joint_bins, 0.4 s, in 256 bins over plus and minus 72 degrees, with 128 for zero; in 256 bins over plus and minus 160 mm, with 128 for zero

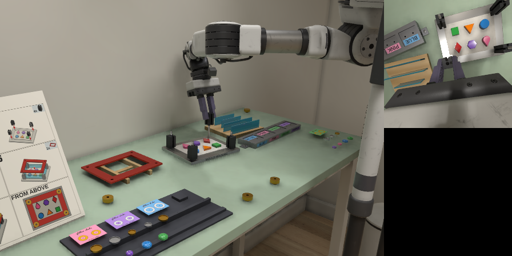R joints -55 92 102 98 79 98 -33, 673 78 92, -38 9 -92, 17 99 2, 21. Torso joints 690. Base. Camera -188 1127 499, 63 -71 -32, -74 -67 3

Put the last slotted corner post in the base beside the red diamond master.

129 127 129 127 129 127 128 28 128 128 128 128
